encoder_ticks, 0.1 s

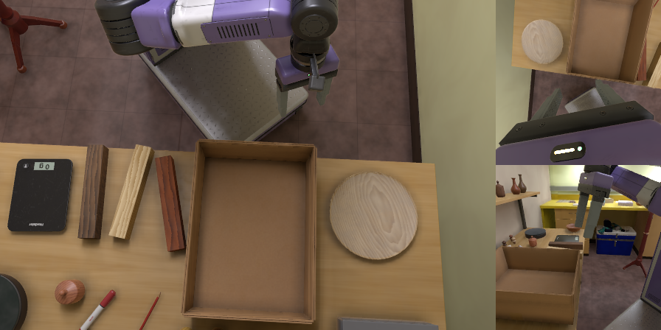R joints 91 105 -57 131 -67 100 66, 620 -165 1131, 18 -9 -98, -34 -94 3, 78. Torso joints 351. Camera 817 -466 1925, -20 15 -97, 62 78 -1
3083,3242,1403,3541,1280,3188,2803,78,351

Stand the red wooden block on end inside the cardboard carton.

3199,3207,1400,3584,1232,3158,2733,78,352
